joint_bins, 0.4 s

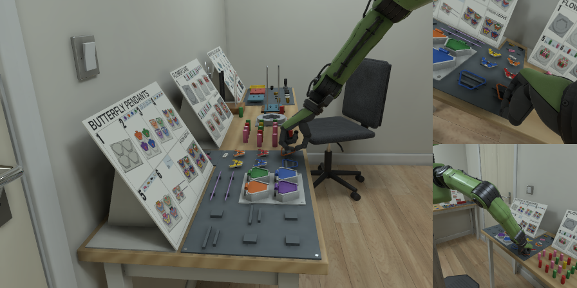R joints -54 79 83 6 100, 294 -545 10, 1 20 -98, 95 -29 -5, 0, tips 18 38 106, 19 53 108, 6 43 68, -10 40 60. Torso joints 739. Base. Camera 614 508 421, -7 -94 -32, -99 9 -6

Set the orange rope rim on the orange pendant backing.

128 128 128 128 128 0 128 128 128 128 128 128 128 129 127 128 129 128 133 128 128 128
